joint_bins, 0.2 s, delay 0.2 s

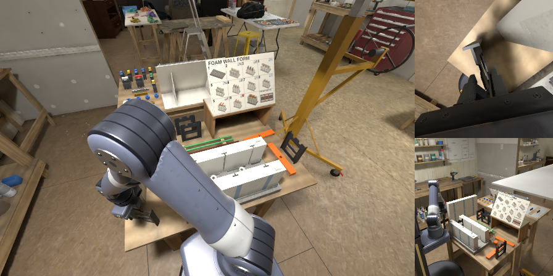R joints -48 43 97 0 40 -10, 339 313 138, 0 0 -100, 85 -52 0, 32. Torso joints 475. Base. Head -20 47. Camera 16 127 821, 64 -24 -73, -35 -94 0

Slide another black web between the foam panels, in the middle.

128 129 128 128 127 128 0 128 128 128 128 128 128
